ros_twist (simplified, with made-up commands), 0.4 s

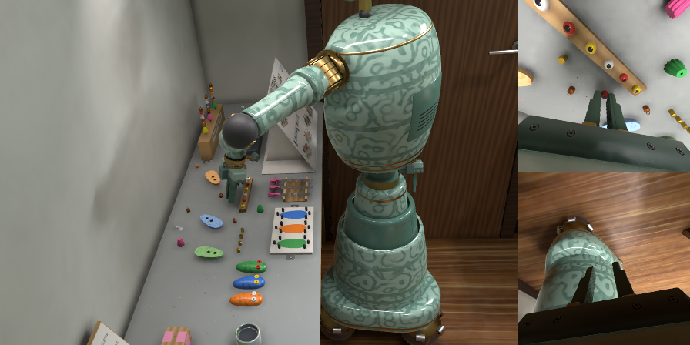R 53 -325 470, -23 30 -93, -80 -60 1, 30. L 295 451 831, 10 24 -97, -91 42 0, 11. Base. Camera -776 1351 1866, 59 -58 -56, -75 -66 -11

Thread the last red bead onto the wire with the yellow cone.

right_twist: {linear: {x: 0.000, y: 0.000, z: 0.000}, angular: {x: 0.00, y: 0.00, z: 0.00}}
right_gripper: {position: 0.030}
left_twist: {linear: {x: 0.063, y: -0.111, z: 0.135}, angular: {x: 0.01, y: 0.00, z: 0.41}}
left_gripper: {position: 0.000}
cmd_vel: {linear: {x: 0.000, y: 0.000}, angular: {z: 0.000}}
